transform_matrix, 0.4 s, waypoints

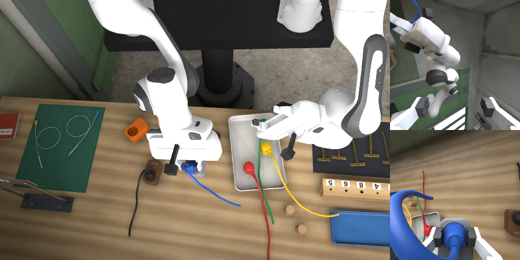R 802 -50 204, 55 19 -81, -11 -95 -30, 33. L 683 156 274, 0 -86 50, 0 50 86, 76. Camera 1069 50 1083, -39 -10 -92, -4 100 -9
right matrix: 0.826 -0.110 0.552 0.802 -0.256 -0.947 0.194 -0.050 0.502 -0.301 -0.811 0.204; gripper: 0.033
left matrix: 1.000 0.003 -0.001 0.683 -0.002 0.503 -0.864 0.156 -0.002 0.864 0.503 0.274; gripper: 0.076

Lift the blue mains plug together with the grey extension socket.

right matrix: 0.920 -0.019 0.391 0.756 -0.263 -0.768 0.583 -0.001 0.289 -0.640 -0.712 0.289; gripper: 0.000
left matrix: 1.000 0.001 -0.002 0.683 -0.002 0.503 -0.864 0.156 0.000 0.864 0.503 0.274
